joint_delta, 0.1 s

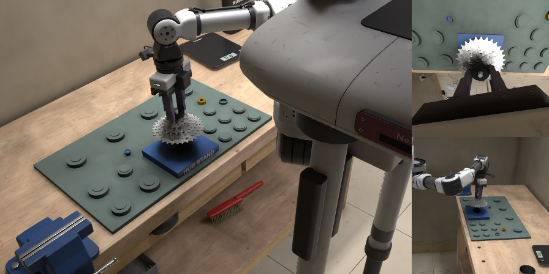R joints 63 101 -78 123 108 -96 47, 624 0 152, -4 -1 -100, 26 -97 0, 39. Torso joints 662. Base. Camera -149 628 840, 57 -54 -62, -71 -70 -6

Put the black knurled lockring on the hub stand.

R511496502514487515502481 B500500500
